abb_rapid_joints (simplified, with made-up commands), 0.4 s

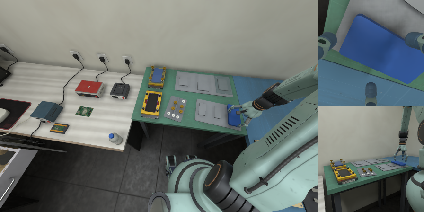R joints 43 26 118 11 31 -37, 299 -292 886, 0 0 -100, 97 -26 0, 97, tips 0 -56 147, 49 28 147, -49 28 146. Torso joints 271. Base. Camera 38 210 1503, 49 0 -87, -1 -100 0
MoveAbsJ [42.6,25.6,117.7,11.1,31.1,-37.0], v10, fine, tool0;
g_MoveTo 96.6;
Set_thumb [0.0,-56.4,146.5];
Set_index [48.7,27.9,146.5];
Set_middle [-48.8,28.2,146.3];
Set_torso [270.9];
Set_base [0.0,0.0,0.0];

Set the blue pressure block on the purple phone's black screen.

MoveAbsJ [42.2,29.5,117.5,12.4,27.3,-38.1], v80, fine, tool0;
g_MoveTo 96.8;
Set_thumb [0.0,-56.6,146.5];
Set_index [49.1,28.0,146.5];
Set_middle [-49.0,28.4,146.3];
